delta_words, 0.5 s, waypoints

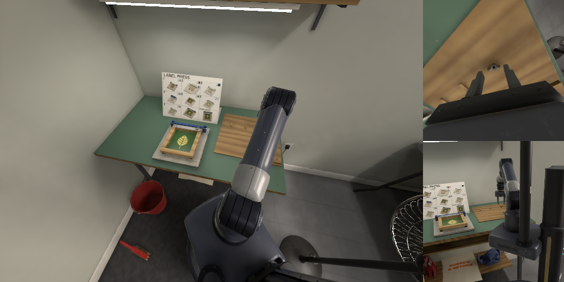R 345 680 662, -1 100 0, 81 1 -59, 46. Base. Camera 729, 0 79 62, 100 0 0

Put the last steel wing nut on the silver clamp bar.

R right 2 down 14 cw 1 close 1 B500500500
